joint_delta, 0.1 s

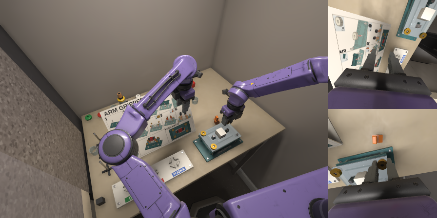R joints 145 5 26 108 140 51 18, 462 -107 93, 0 0 -100, 15 -99 0, 26. L joints 103 33 95 89 -34 -128 -153, 520 119 232, 0 0 -100, -97 -23 0, 37. Torso joints 749. Base. Camera 105 282 747, 63 -12 -77, -26 -96 -7

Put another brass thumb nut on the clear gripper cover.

R500497497500506496573474 L500500500499500500499500 B500500500
